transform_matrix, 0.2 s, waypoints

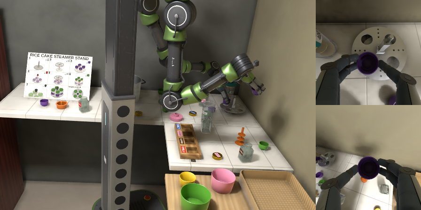R 473 -324 1245, 76 2 -65, 2 -100 0, 41, tips 0 -29 145, 12 29 147, -12 29 146. L 680 155 963, 49 -19 -85, -42 -91 -3, 41, tips 0 29 145, 12 -30 146, -12 -29 146. Base. Camera -469 -1354 1708, 36 84 -41, 93 -36 8
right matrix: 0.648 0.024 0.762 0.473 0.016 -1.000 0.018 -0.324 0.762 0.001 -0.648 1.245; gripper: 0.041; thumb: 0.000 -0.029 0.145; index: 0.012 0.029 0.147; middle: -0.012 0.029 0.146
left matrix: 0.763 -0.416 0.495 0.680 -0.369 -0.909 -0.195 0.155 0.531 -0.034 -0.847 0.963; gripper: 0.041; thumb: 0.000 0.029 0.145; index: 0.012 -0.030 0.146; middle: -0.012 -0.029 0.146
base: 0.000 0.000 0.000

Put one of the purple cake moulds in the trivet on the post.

right matrix: 0.650 0.024 0.760 0.473 0.016 -1.000 0.018 -0.324 0.760 0.001 -0.650 1.245; gripper: 0.027; thumb: 0.000 -0.020 0.143; index: 0.012 0.020 0.145; middle: -0.012 0.022 0.145
left matrix: 0.771 -0.407 0.490 0.680 -0.356 -0.913 -0.199 0.157 0.528 -0.021 -0.849 0.958; gripper: 0.027; thumb: 0.000 0.019 0.142; index: 0.012 -0.021 0.145; middle: -0.012 -0.021 0.144
